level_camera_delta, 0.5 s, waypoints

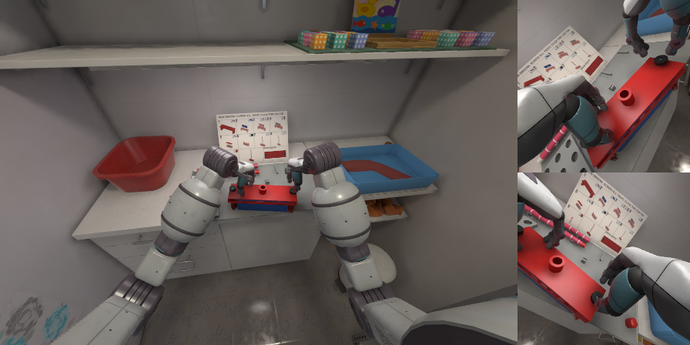R 149 529 515, 0 100 0, -13 0 99, 40, tips 21 30 154, 30 87 154, 6 93 154. L -56 560 525, 0 100 0, -38 0 -92, 45, tips 20 -23 153, 30 -87 154, 6 -89 154. Base. Head -8 42. Camera 1551, 0 67 74, 100 0 0

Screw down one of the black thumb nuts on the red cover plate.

R500502497499500500498t500499500i500501500m500493500 L499515501500500501498t501496500i500497501m500500501 B500500500
